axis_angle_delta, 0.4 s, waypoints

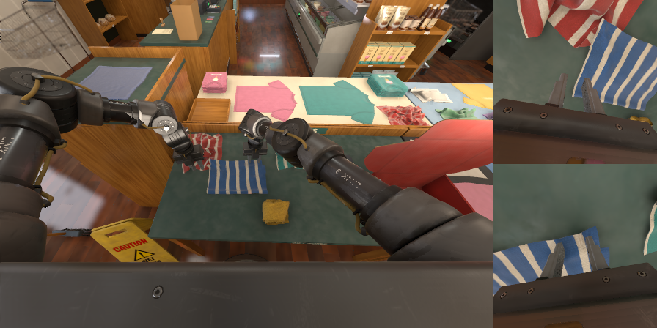R 633 -40 822, 4 0 -100, 5 -100 0, 37. L 541 218 892, 1 -14 -99, 12 -98 14, 26. Base. Head 0 54. Camera 123 1 1503, 58 0 -81, 0 -100 0

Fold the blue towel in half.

right position: 0.0 0.0 -0.9; rotation: 0.31 -0.52 0.80 0.1
left position: 0.0 0.0 0.0
base: 0.0 0.0 0.0
head: -0.1 -0.1
